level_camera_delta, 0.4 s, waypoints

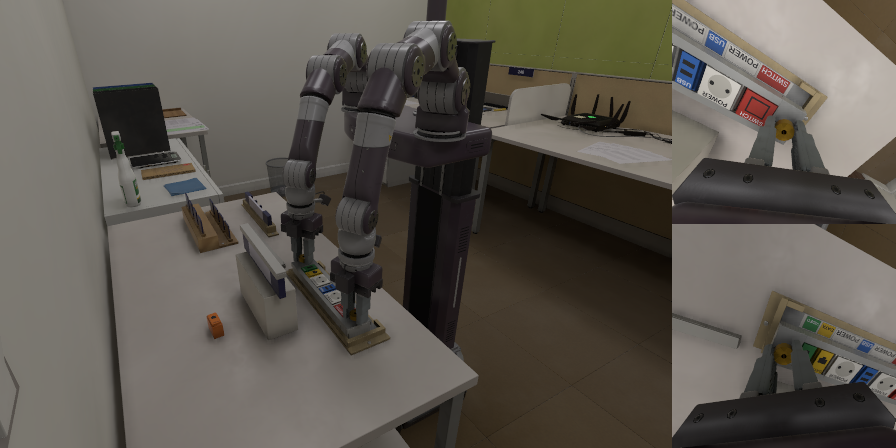R -92 544 902, -1 100 -1, 88 0 -48, 23. L 32 544 673, -1 100 -1, 77 0 -64, 25. Base. Camera 606, -1 45 89, 100 2 0

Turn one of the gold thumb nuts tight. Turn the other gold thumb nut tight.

R501500501499609498477 L500500500499610499475 B500500500
